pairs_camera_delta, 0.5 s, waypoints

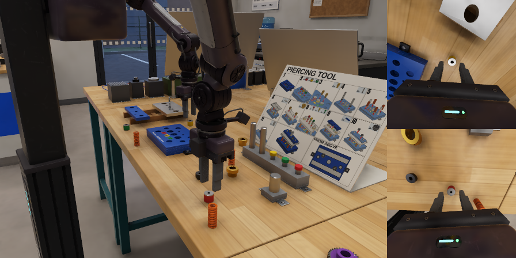R 40 124 711, 1 94 33, 55 27 -79, 38. L -15 -65 1254, 1 95 33, 66 -25 71, 39. Base. Camera 403, -1 -94 -33

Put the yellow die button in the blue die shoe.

R: position x=+0 y=+0 z=+0 | L: position x=+2 y=+26 z=+10 rotation rx=+0.4 ry=-0.2 rz=+0.5 grip=-30 | base forward=+0 left=+0 turn_left=+0.0
